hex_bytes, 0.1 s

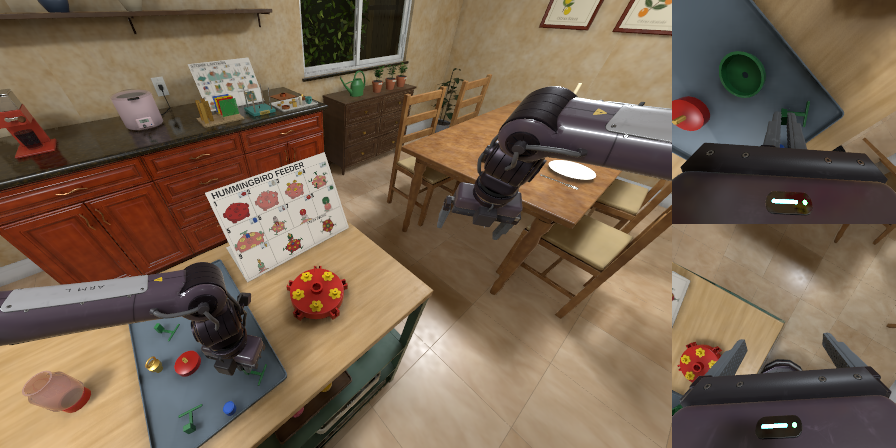R 305 394 432, 9 96 28, 95 1 -32, 110. L -211 637 223, 0 100 0, 98 0 -19, 8. Base. Camera 677, 0 66 75, 100 0 0

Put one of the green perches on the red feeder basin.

80080080080080080000081E81A75B8037FD81BF34800800800
